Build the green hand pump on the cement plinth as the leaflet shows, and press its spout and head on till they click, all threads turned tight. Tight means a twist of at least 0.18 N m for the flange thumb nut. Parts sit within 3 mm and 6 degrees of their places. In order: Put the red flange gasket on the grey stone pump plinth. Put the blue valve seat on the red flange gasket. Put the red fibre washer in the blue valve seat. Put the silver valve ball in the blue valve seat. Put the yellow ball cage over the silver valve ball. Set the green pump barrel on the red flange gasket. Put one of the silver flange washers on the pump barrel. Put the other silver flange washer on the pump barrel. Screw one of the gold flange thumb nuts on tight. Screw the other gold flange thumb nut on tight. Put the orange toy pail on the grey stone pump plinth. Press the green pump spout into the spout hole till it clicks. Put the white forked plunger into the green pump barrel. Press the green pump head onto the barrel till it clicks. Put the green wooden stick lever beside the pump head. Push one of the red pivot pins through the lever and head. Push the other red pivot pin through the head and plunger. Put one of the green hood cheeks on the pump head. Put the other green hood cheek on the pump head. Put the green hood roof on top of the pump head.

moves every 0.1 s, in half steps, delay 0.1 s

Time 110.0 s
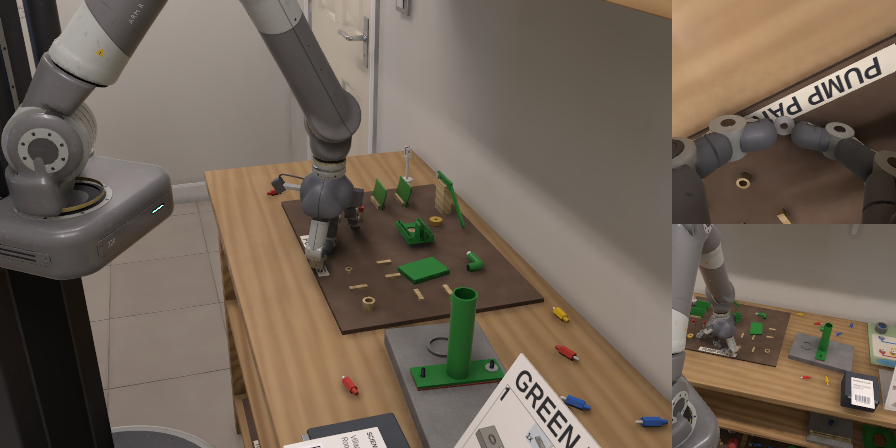C528 R494666537494600502527500596011t500482658i530625657m500516660r470625657e449515513

R500506500r500493506
R500498500t500502500i500492506m500495499r500493506
R500492498i500492506m500496499r500492506
R500484498t500503499i500492506r500492506
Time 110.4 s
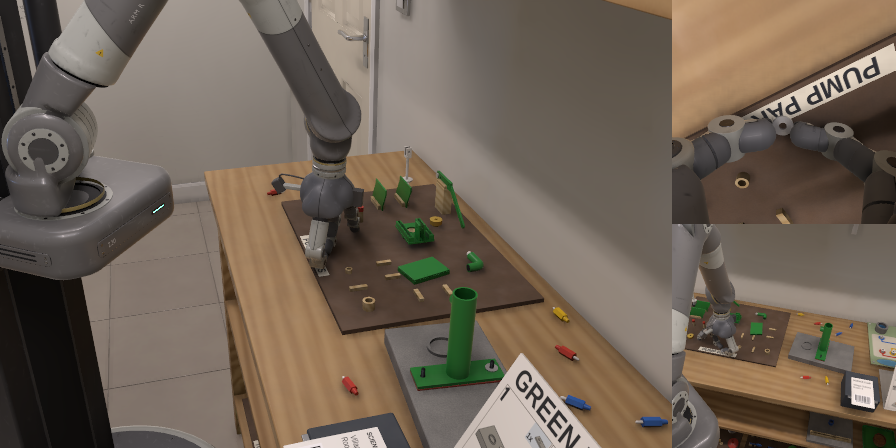C528 R494666537494600502527499596011t500481658i530616664m500515660r470619662e449514513

R498482500i500492505m500496498r500492506
R498488500t500504498i500492505r500492505
R500496500i500492505r500492505
Ri500492504r500492505
